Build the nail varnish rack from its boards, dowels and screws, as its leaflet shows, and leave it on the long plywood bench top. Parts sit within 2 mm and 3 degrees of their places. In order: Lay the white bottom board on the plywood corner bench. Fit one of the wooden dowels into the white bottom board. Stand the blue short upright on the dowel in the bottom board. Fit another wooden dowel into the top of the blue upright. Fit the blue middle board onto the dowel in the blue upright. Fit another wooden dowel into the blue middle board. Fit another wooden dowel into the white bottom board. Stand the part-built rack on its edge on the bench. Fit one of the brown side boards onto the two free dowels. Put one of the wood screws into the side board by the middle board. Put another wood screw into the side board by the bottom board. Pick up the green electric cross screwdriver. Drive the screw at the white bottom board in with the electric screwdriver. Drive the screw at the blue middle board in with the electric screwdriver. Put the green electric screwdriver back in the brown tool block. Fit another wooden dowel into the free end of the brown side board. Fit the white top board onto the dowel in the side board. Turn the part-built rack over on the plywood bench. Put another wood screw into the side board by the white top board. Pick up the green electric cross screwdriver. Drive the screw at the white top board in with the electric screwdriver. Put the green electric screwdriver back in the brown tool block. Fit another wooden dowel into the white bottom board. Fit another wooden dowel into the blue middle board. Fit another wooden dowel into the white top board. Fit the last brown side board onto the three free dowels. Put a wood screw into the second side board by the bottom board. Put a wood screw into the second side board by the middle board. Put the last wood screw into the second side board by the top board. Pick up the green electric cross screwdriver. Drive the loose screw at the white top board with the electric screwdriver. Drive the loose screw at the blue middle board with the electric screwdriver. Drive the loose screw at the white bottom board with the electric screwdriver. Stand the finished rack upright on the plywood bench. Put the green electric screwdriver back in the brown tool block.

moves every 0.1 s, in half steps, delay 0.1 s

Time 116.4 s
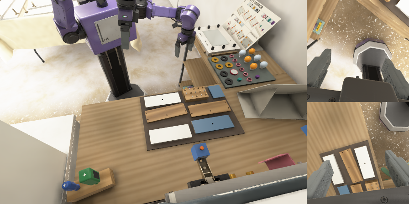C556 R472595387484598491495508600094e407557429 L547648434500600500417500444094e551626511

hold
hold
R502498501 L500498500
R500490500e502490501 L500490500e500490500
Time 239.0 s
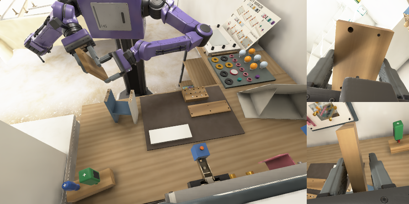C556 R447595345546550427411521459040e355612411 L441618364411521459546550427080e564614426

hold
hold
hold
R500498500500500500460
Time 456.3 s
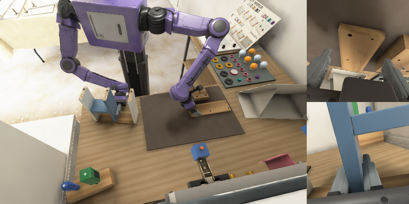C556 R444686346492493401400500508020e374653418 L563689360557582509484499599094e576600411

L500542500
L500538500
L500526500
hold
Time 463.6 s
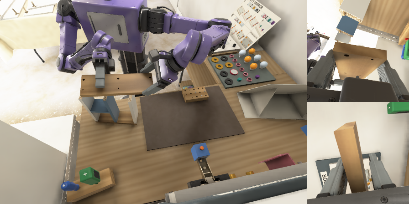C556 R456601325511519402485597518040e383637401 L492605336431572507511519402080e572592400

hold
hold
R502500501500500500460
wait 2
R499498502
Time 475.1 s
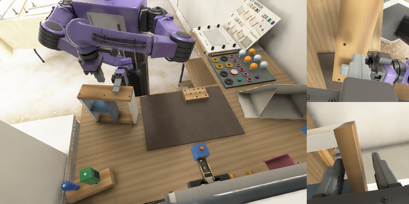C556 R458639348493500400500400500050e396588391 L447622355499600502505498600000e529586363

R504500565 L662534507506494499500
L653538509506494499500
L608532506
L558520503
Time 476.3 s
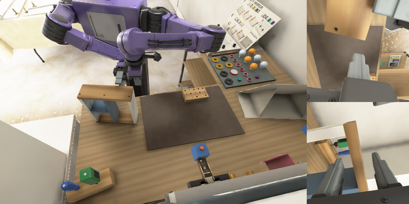C556 R459639359497500400500400500050e402583392 L484630357499600506500494600000e561592384

R502500511500468500500 L605554526503494502500
R500500513500468500500e439506495 L623566532503494502500
R501500518500464500500 L635576536503494502500
R501502528498462499500 L637578537502492501500
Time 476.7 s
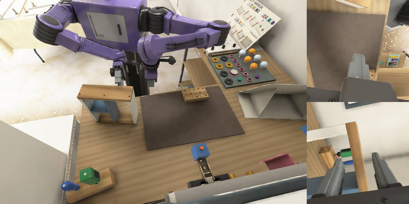C556 R459639361515500401500400500050e393583391 L500639361497600507497493600000e573595401

R494508538502460494500 L637578540501492498500e531502658
R486518545506462485500 L636576545500492497518e514492655
R471538548513470470500 L637572550500492497500e502486651
R457556550520478457500 L638566556498492496500e488484646
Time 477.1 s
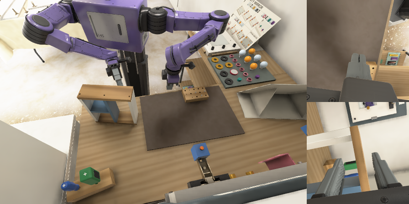C556 R458640366537501407497400498050e383582391 L523652368496600507493492599016e579597429

R448566549526482449500 L639558561496492495500e476484642
R445566546526486449500 L639556569495492494500e465480636
R455554536519490464500 L636558572492492494500
R467540528 L629562574492494494500
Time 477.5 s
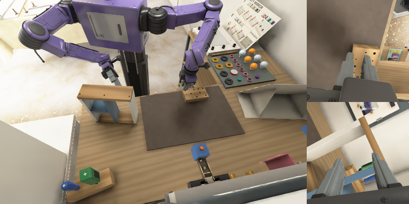C556 R451650374548501412472405484050e375590391 L547662378497600505488494599018e576594453

R480526517 L605574563492494494500
R484520511 L578584549
R490514507 L545582526
L520568513
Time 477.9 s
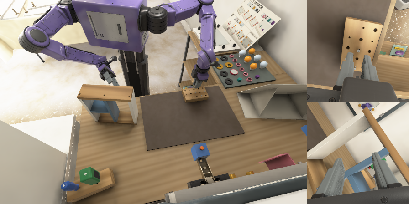C556 R446656379550501413465409479050e372595391 L565674389500600501484499599018e569594469

R497502500 L506542502498500499500
L500520500
hold
hold
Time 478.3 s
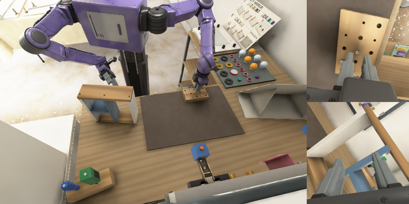C556 R445657379550501413465409479050e372595391 L568683391500600500484500599018e569596468

hold
hold
L498518499
L500538497
L500550497
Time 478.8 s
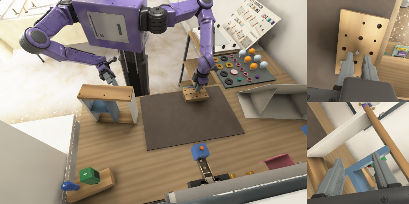C556 R445657379550501413465409479050e372595391 L568684391500600500484500599018e569597468

L501546498
L500530500
hold
hold
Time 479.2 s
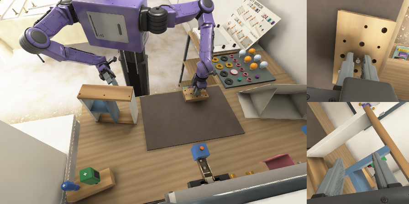C556 R445657379550501413465409479050e372595391 L568692390500600500484500599018e571600466

hold
hold
hold
L500500500500500500482
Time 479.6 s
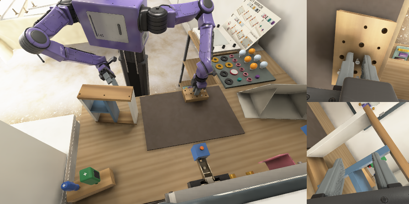C556 R445657379550501413465409479050e372595391 L568692391500600500484500599018e571600466

hold
hold
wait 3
L500476500e499484504
L498452499
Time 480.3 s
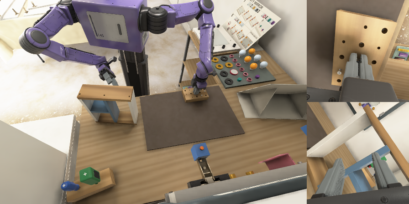C556 R445657379550501413465409479050e372595391 L568692391500600500484500599007e571600466

L494428498
L488416493502500501500
L463408480504500501500
L436406465508500503500
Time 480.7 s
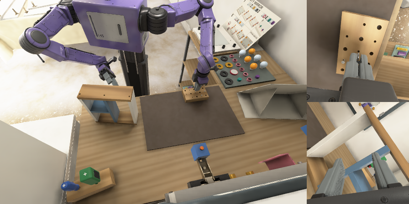C556 R445657379550501413465409479050e372595391 L567680390500600500484500599007e569596468

L407410451510500503500
L390414443512500504500
L379418442512500504500
L375420444509500504500
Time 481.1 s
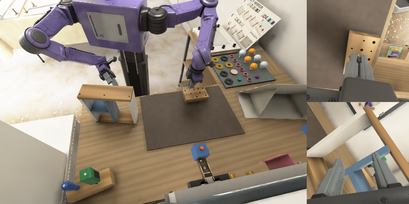C556 R445657379550501413465409479050e372595391 L552665382499600506484494599007e573594460

L371424449509500504500
L368424453508500503500
L365426457508500503500
L362426461
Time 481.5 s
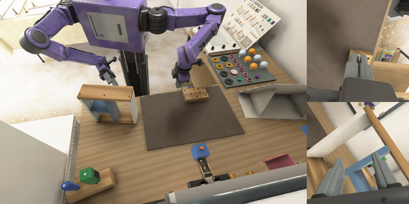C556 R445657379550501413465409479050e372595391 L531652373497599511484489598007e579596440

L361426466
L360426473
L360428477
L358430479499502502500e435482347
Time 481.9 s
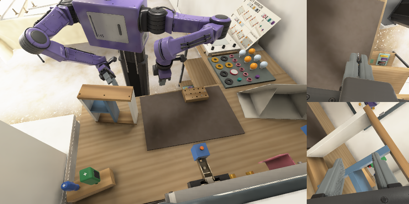C556 R445657379550501413465409479050e372595391 L508640367497599512484487598007e577596414

L357434481497502500500e419480352
L354436481496502499500e404480358
L352440481494500501500
L349442482493500500500
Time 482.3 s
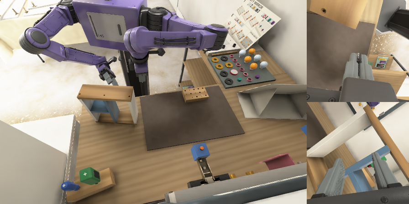C556 R445657379550501413465409479050e372595391 L484629364498599511485489598007e565593388

L349448482493500500500
L348452479493500500500
L348460476493500500500
L347464471491498498500
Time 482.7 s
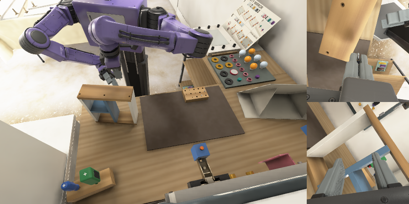C556 R445657379550501413465409479050e372595391 L459620360499600508485492599007e543587369

L345472467490498500500
L345480467490498500500
L348496463
L358512463493500500500
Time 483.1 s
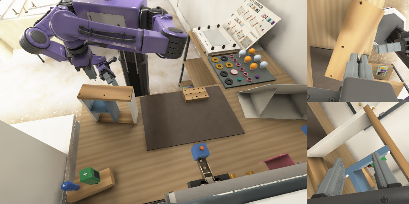C556 R445657379550501413465409479050e372595391 L434615355500600503484497599007e518581361

L387534468494500501500
L421552476
L459560484496500502500
L484558491
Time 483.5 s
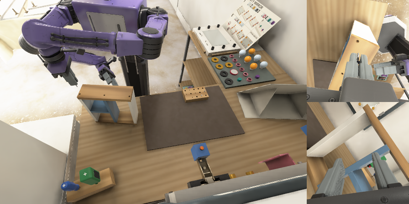C556 R445657379550501413465409479050e372595391 L415621350501600501484499599007e498581361

L498542496
hold
hold
hold
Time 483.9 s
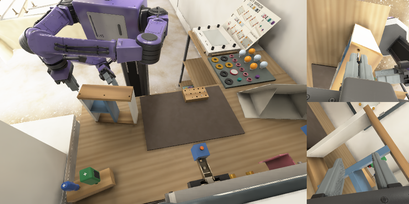C556 R445657379550501413465409479050e372595391 L414627350500600500484500599007e496585360

hold
hold
L500510500
L499520502
L499528502
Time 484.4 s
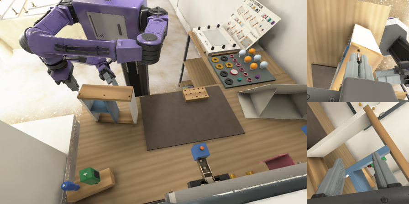C556 R445657379550501413465409479050e372595391 L414628350500600500484500599007e496586360

L499530502
L500530500
L500528500
hold
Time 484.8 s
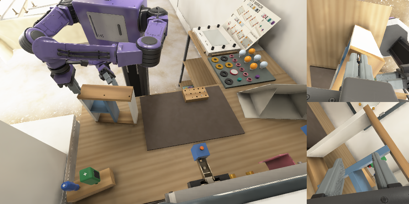C556 R445657379550501413465409479050e372595391 L414633350500600500484500599007e497588360

L499510502
hold
hold
hold
L500500500500500500514
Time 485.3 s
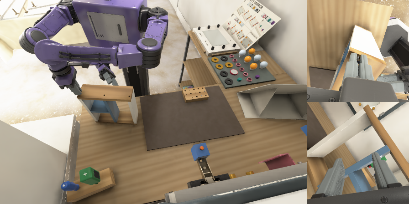C556 R445657379550501413465409479050e372595391 L414635350500600500484500599007e497590360

hold
hold
hold
hold
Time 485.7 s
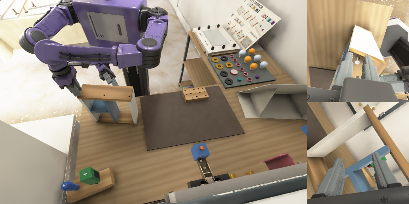C556 R445657379550501413465409479050e372595391 L414635350500600500484500599021e497590360

hold
L500486500
L500464500
L510442503
L534434508
L569442511502500501500
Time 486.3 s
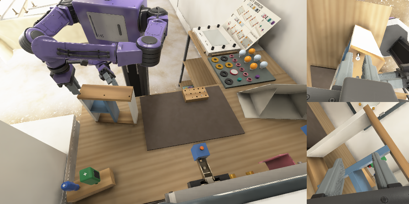C556 R445657379550501413465409479050e372595391 L414630350500600500484500599021e497587360

L604462515
L634484518504500501500
L653500519504500501500
L660514520504502501500
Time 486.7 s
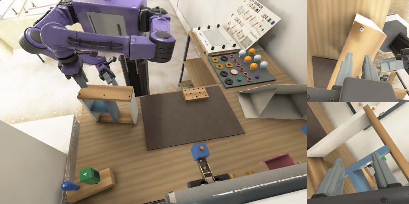C556 R445657379550501413465409479050e372595391 L429623352499600501484499599021e511584360

L660524523506502499500
L660532523506502499500
L659536521506500499500
L659540521506500499500
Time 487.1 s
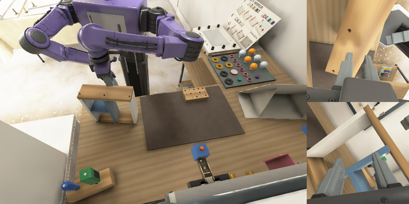C556 R445657379550501413465409479050e372595391 L455625355498600503485497599021e537588366

L659544521
L656548522504500498500
L655552523504500498500
L654554525503500500497
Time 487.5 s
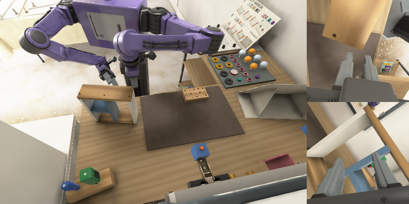C556 R445657379550501413465409479050e372595391 L482632359498600505485495599021e561592383

L654556528503500500500
L653556529
L652558534e548510666
Re500500500 L651558535500498497500e528500666
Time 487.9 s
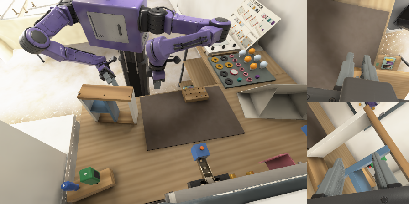C556 R445657379550501413465409479050e372595391 L507641363497600506485494599018e576596410

L651558538e509492662
L649560541498498496500e497488650
L649560544495500496500
L648562546
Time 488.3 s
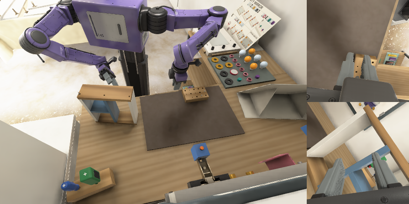C556 R445657379550501413465409479050e372596391 L532651369497600506484494599018e579596437

L647564547495500496500
L644568548495500496500
L641574548495500496500e472494574
L624582545495500496500
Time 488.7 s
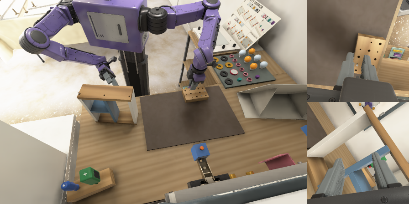C556 R445657379550501413465409479050e372595391 L556662377498600503484497599018e575595457

L601588538
L570586527
L539578514
L515558506
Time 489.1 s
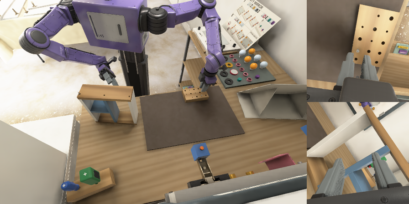C556 R445657379550501413465409479050e372595391 L575676384499600501484499599018e572596464

hold
hold
L498502499498500499500
hold
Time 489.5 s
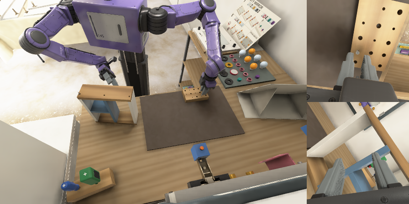C556 R445657379550501413465409479050e372595391 L577683385500600501484499599018e572598463

L500500500
L500502500
L500512500
L500526500
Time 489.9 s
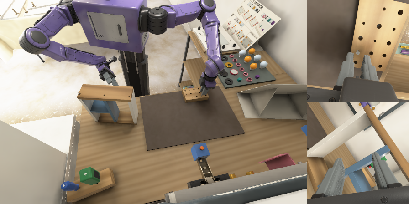C556 R445657379550501413465409479050e372596391 L577684385500600500484500599018e572598463

L500534500
L500536500
L500532500
L500528500
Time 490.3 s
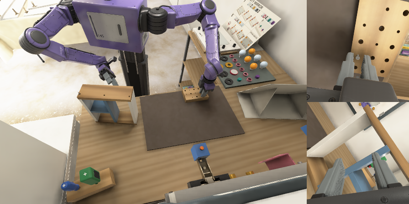C556 R445657379550501413465409479050e372596391 L577689385500600500484500599018e573600461

L498518499
hold
L500502500
hold
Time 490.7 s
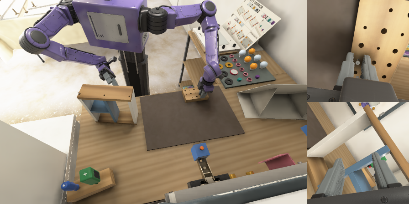C556 R445657379550501413465409479050e372595391 L577692384500600500484500599018e573601460

hold
hold
L500500500500500500483
hold
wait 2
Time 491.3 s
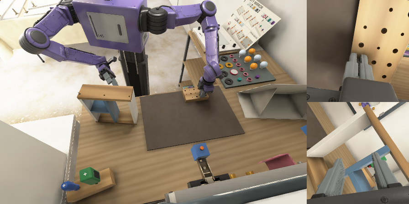C556 R445657379550501413465409479050e372596391 L577692384500600500484500599007e573601460

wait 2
L500476500
L497450500
L494424498
L484412495
Re502500501 L455408484e499470502
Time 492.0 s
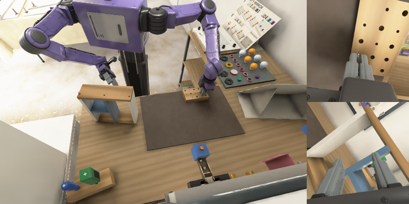C556 R445657379550501413465409479050e372596391 L576686384500600500484500599007e572599462

L424408471503500500500
L393414460504500501500
L375420454
L364426451503500502500
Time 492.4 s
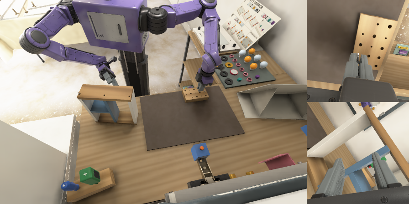C556 R445657379550501413465409479050e372595391 L566670380501600501484499599007e573595461

L360430450503500502500
L359434452
L358434453502500504500
L358434456
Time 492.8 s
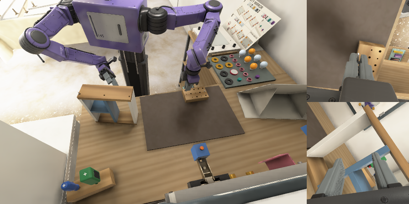C556 R445657379550501413465409479050e372595391 L543658372500600503484497599007e578596447

L357432458
L358430459
L359428462
L358426463
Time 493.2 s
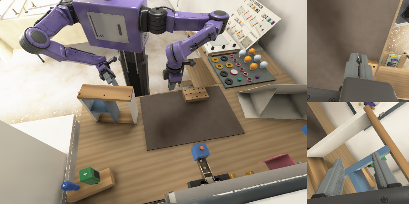C556 R445657379550501413465409479050e372595391 L520647364499600503484497599007e579598423

L357426468
L357426471499502502500e423474350
L357426471
L356428472497500500500
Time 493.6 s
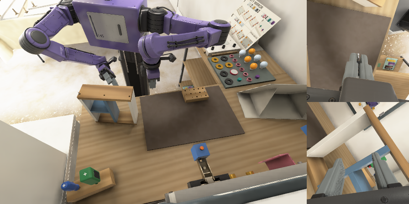C556 R445657379550501413465409479050e372595391 L496634358499600503484497599007e570594396

L354432471
L352436471
L350444470497500500500
L350458470496500499500
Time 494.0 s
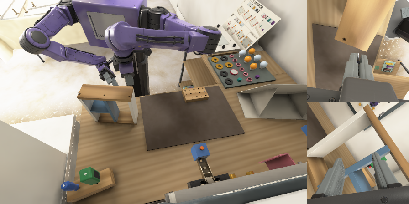C556 R445657379550501413465409479050e372595391 L472623353500600502484498599007e551588374

L358478473
L387508478
L422536484
L461554488
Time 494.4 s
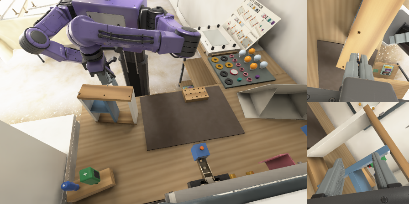C556 R445657379550501413465409479050e372595391 L448618349501600501484499599007e528582364

L486558492
L498542496
hold
hold
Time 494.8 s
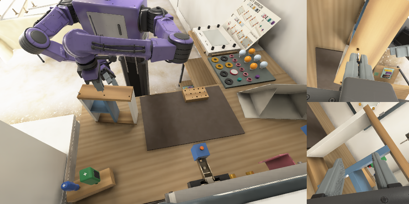C556 R445657379550501413465409479050e372595391 L443626347500600501484499599007e524587362

hold
hold
hold
L503512500
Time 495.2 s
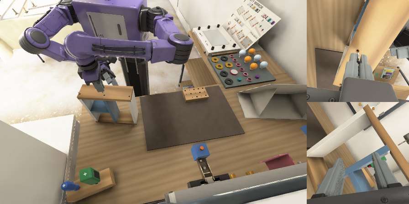C556 R445657379550501413465409479050e372595391 L443627348500600500484500599007e524587362

L502522501497500500500
L500530500
L500530500
L500528500
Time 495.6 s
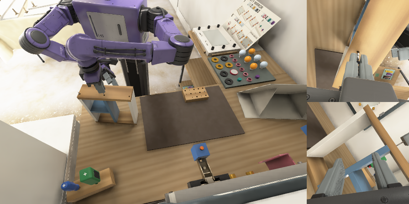C556 R445657379550501413465409479050e372595391 L443630348500600500484500599007e525589362

L502528501
L500518500
L500510500
hold
